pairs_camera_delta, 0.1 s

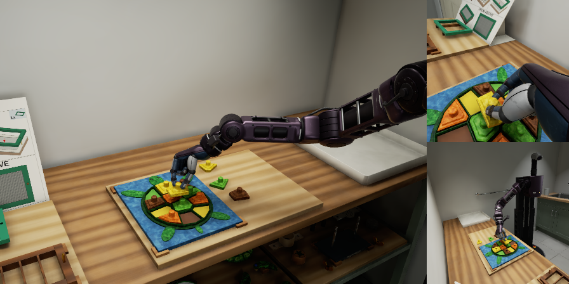R -90 109 1068, -27 96 -3, -89 -24 39, 4, tips 13 27 105, 13 51 106, 5 37 59, -8 34 52, -18 33 47. Base. Camera 679, 4 -89 -45

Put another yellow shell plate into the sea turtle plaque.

position x=-25 y=+15 z=-15 rotation rx=+0.0 ry=-7.6 rz=-3.7 grip=-4 thumb thumb_x=+0 thumb_y=+6 thumb_z=-1 index index_x=+1 index_y=-5 index_z=-1 middle middle_x=+0 middle_y=+0 middle_z=+0 ring ring_x=+0 ring_y=+0 ring_z=+0 little little_x=+0 little_y=+0 little_z=+0 | base forward=+0 left=+0 turn_left=+0.0
